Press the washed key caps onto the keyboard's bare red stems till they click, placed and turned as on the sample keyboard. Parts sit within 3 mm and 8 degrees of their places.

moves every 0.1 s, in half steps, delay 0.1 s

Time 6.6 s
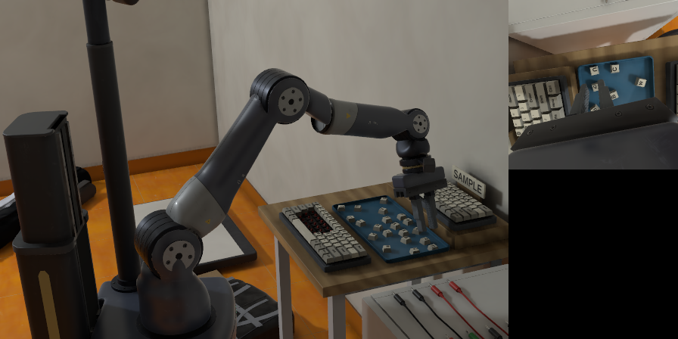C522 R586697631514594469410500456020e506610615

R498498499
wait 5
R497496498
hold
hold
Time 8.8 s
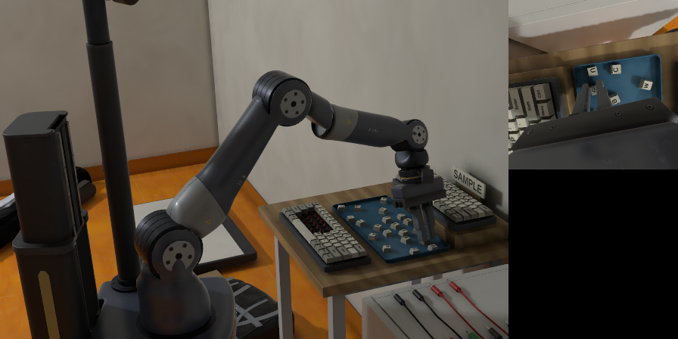C522 R585702631515594469410500456014e507611615

R477466513500486500500
R456462527500470500500
R430464547500450500500
R409474561500436500500
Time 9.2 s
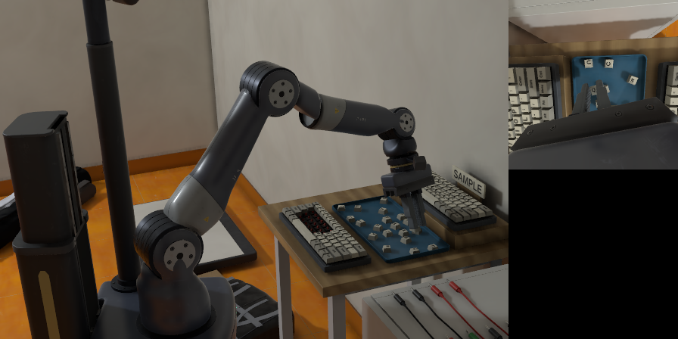C522 R578695635520594472418500442014e501606615

R400484569500432500500
R397492569502430501500
R396498571502428501500
R396500571502428501500
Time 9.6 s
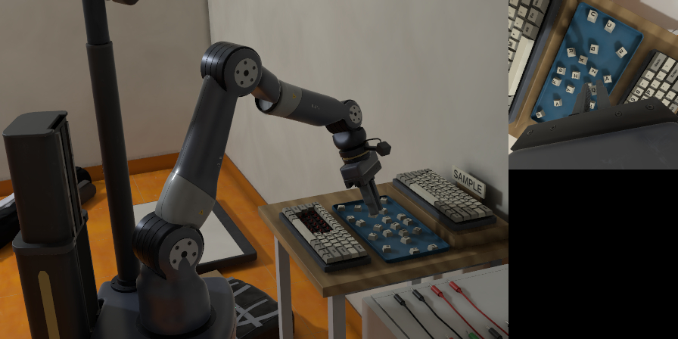C522 R556692651532594486459500409014e483594614

R399500570502430501500
R400500569502432501500
R412506560500440500500
R430510547499452502500
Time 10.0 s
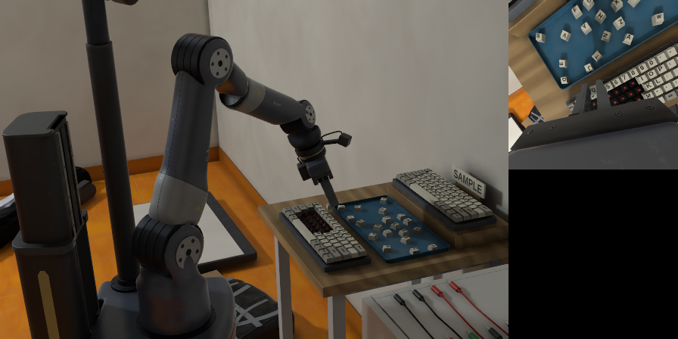C522 R534692666535594504510500401014e469589612

R455510531500470503500
R479504514502486501500
R493500505
hold
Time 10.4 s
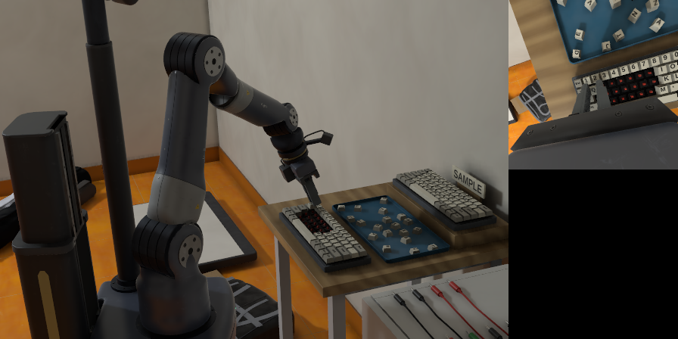C522 R526694672533594510530500405014e466588612

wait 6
R500500497
hold
hold
hold
R503506500500498500500
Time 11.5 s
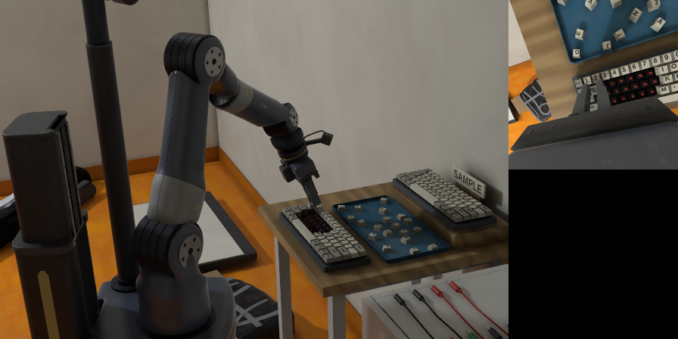C522 R526694672533594510530500404014e466588612

R504512501500496500500
R503514500
R501512498
R500508497
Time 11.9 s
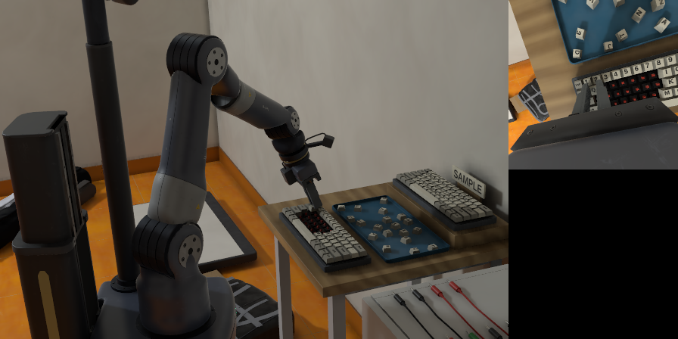C522 R527696673533594511531500405014e467589613

R498504499500500500504
hold
hold
hold
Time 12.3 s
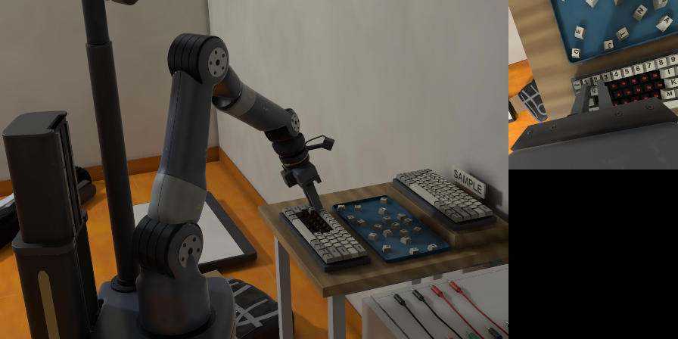C522 R527698672533594510531500405018e468589614

R498498499
R498494499
R498490499
R500488497
R500488497502500501488
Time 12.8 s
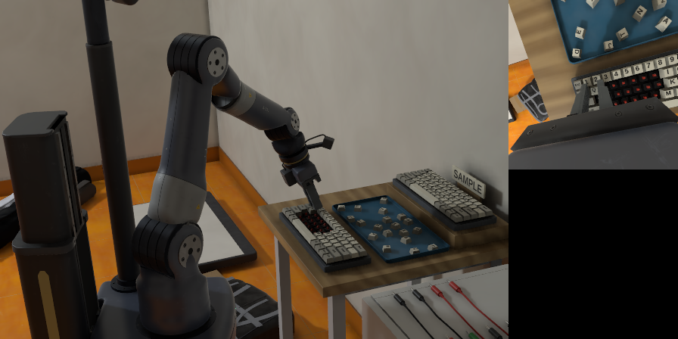C522 R526697673533594510531500405018e467589613

hold
hold
hold
hold
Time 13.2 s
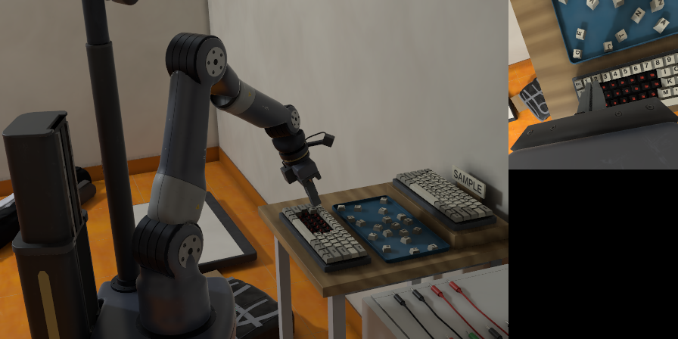C522 R527695672532594511531500405002e467588612

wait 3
R498506499
R498514499
R500512497
R500506497500498500500
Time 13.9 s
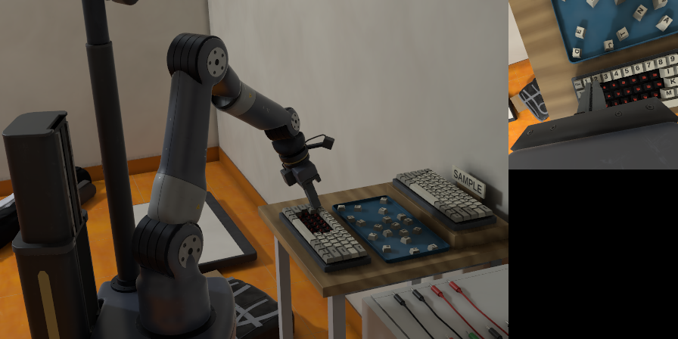C522 R526697673532594511531500405002e467589613

R498504499500490500500
R498504499500482500500
R500504497500486500500
R500504497
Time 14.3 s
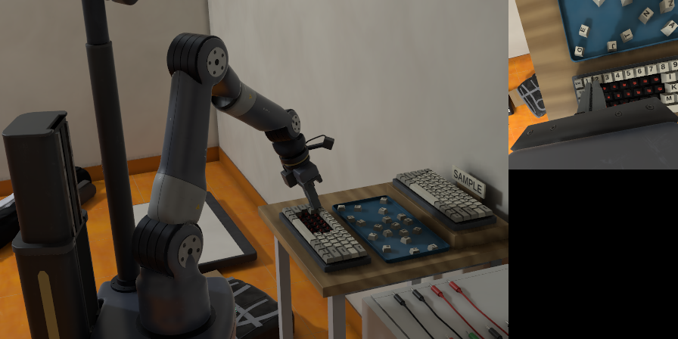C522 R526697673532594514539500408002e467589613

R500510497
R500516497
R500516497
hold
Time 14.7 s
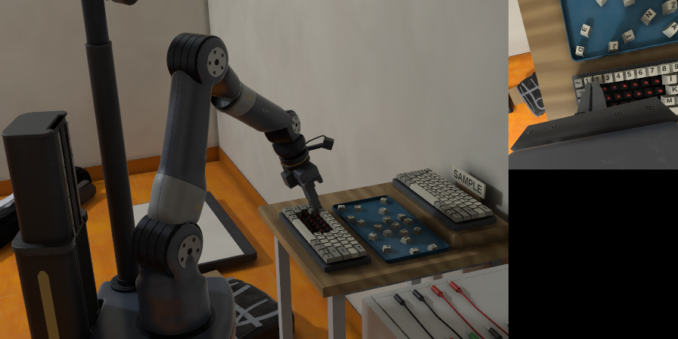C522 R526698673532594515540501408002e467589613

hold
R500502497
R502488494499502502518
R517478475499506502500
R534476453500512500500
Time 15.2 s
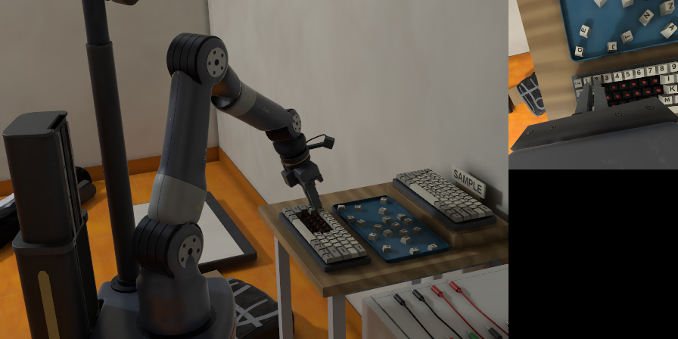C522 R527696672531594513539500408011e467589612

R554482428500518500500
R573488407500524500500
R578494401500526500500
R579496399500526500500
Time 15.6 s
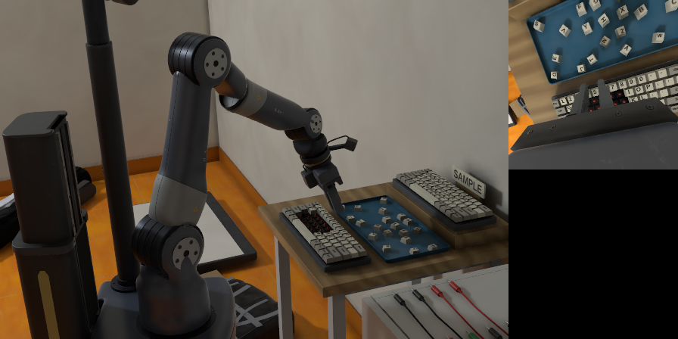C522 R538693658532594510528500404020e469587606

R579498397498526499500
R576502400498526499500
R569512412500524497500
R557520428500520497500
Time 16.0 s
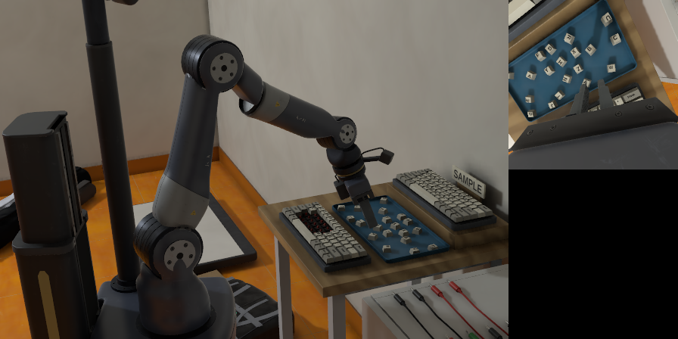C522 R557693634534594502506500400020e475588602

R536516454498512499500
R516508477500506500500
R505502491
R500500497
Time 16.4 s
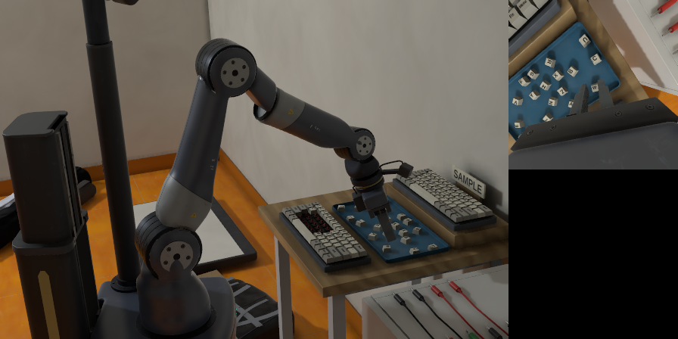C522 R564697626534594500498501400020e481590600

R500500500498500499500
hold
R498498499
hold
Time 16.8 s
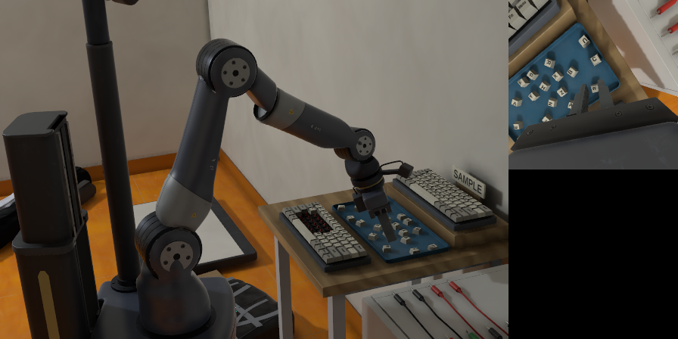C522 R564697626534594499498500400020e481590601

hold
hold
R500512500500502500500
R500522500500504500500
R498524499
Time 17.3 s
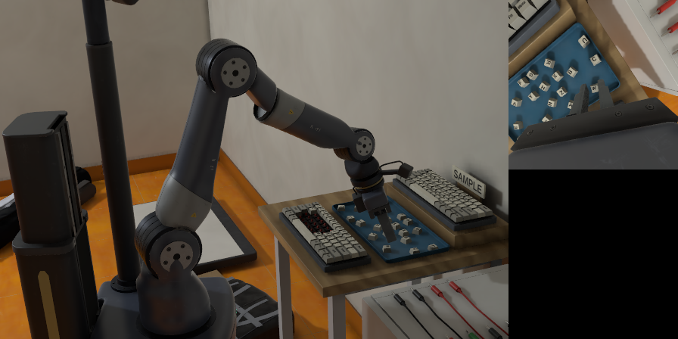C522 R564698626534594499497500400020e482591601

R498520499500502500500
R498514499
R498506499500500500492
hold
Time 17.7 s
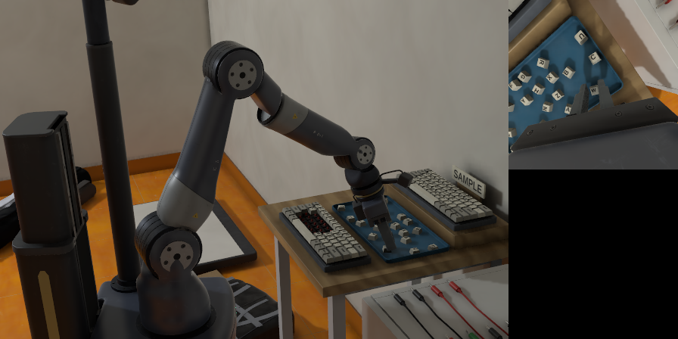C522 R564702626534594498496500400020e484592602

hold
hold
R501496498
R500486497
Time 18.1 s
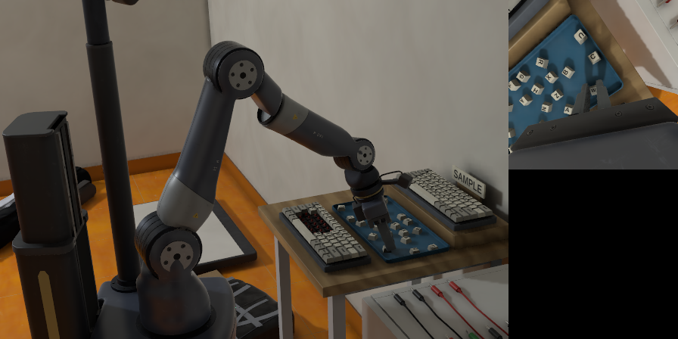C522 R564702626534594498496500400015e484592602

R496476502
R485466516501496498500
R468460534500492500500
R446466559500486500500
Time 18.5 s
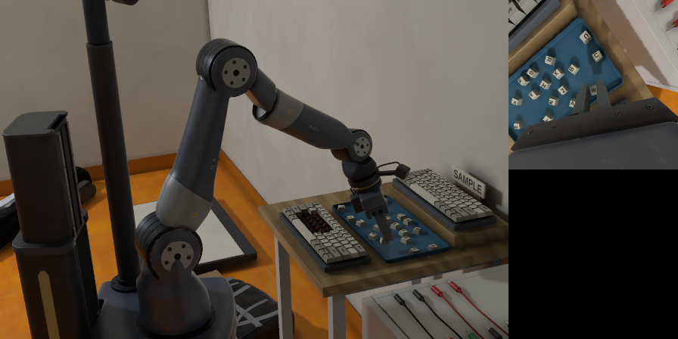C522 R562697628535594499498500400015e481590601

R428474581500480500500
R420486592500476500500
R417494595502476501500
R417500595502478501500
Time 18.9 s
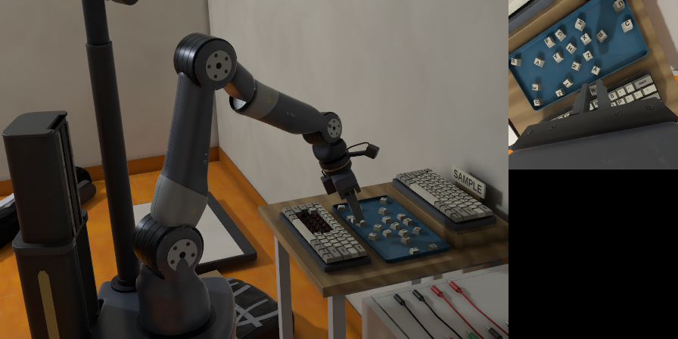C522 R547692646535594504513499401015e472587603

R420504592502478501500
R432508576500480500500
R450510557500486500500
R470508535502492501500
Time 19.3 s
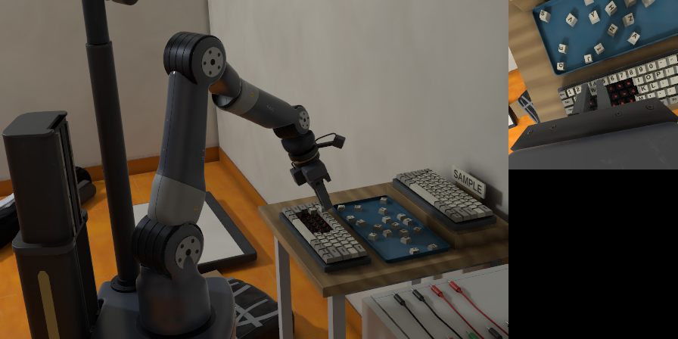C522 R531693664534594509527499404015e466587608

R486504514502496501500
R493502505
hold
hold
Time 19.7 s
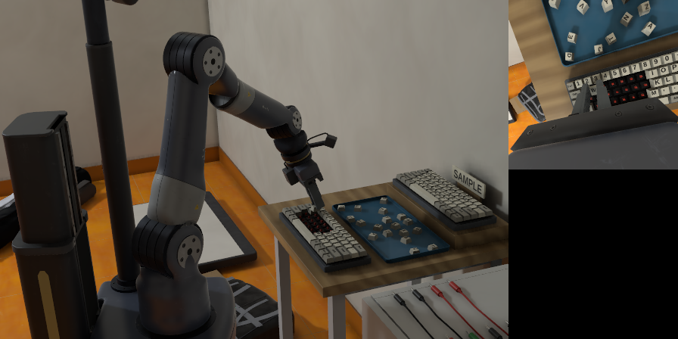C522 R528694668533594510530500405015e466588610

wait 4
R500504497
R498510499500498500500
R498512499
R500510497
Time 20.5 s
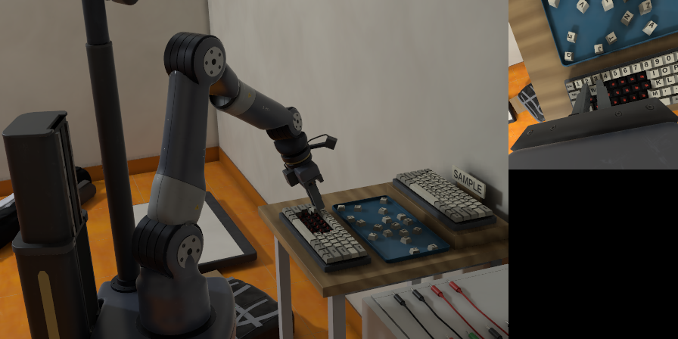C522 R528696668533594510530500405015e466588610

R500506497
R500502497500500500504
hold
hold
